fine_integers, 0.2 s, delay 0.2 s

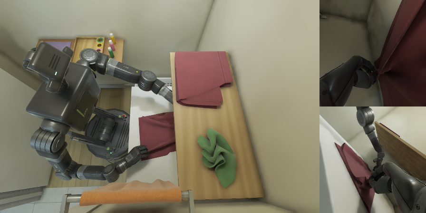R 437 -145 43, 57 40 -72, 30 71 64, 0, tips 19 51 120, 21 61 126, 4 52 124, -13 51 122, -28 52 109. L 797 102 37, 51 40 -76, -62 78 0, 0, tips 17 -47 121, 23 -62 126, 4 -61 125, -12 -55 122, -28 -57 109. Base. Camera 529 -230 987, -7 38 -92, 97 23 3
43674,-14460,4269,6779,24470,7982,0,1879,5090,11991,2140,6060,12647,448,5241,12368,-1257,5072,12196,-2766,5246,10943,79739,10172,3660,-8096,23222,2971,0,1728,-4678,12074,2283,-6232,12556,426,-6093,12514,-1237,-5487,12189,-2780,-5739,10902,0,0,0

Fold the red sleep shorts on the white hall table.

43801,-15011,3626,6919,24494,7570,0,1974,7470,10472,1958,3531,11534,474,4608,12025,-1253,5125,12179,-2761,5241,10942,79929,10035,3320,-8181,23215,3048,0,1963,-7214,10558,2013,-4039,11649,491,-5080,12074,-1239,-5480,12191,-2774,-5735,10903,-9,-11,-1
